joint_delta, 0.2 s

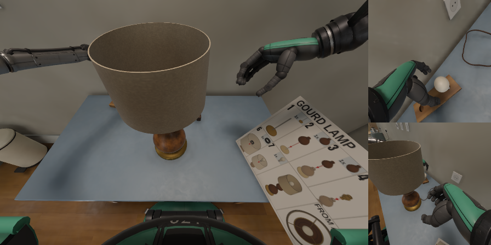R joints 96 80 -75 116 126 -63 9, 418 -177 347, -34 47 -81, 82 57 -1, 47, tips 15 16 124, 21 78 125, 4 78 125, -13 78 122, -27 80 110. L joints 109 46 -118 74 102 -36 4, 659 249 162, -2 -1 -100, -93 37 1, 77, tips 15 -1 125, 24 -93 126, 7 -93 125, -10 -40 66, -21 -39 60. Torso joints 228. Base. Head 0 45. Camera 142 0 550, 60 0 -80, 0 -100 0

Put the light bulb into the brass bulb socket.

R500500500500500500500501t500500500r500500500l500500499 L485494491497475523529499t499500500i500500500m500500500r500500500l499500499 B500500500
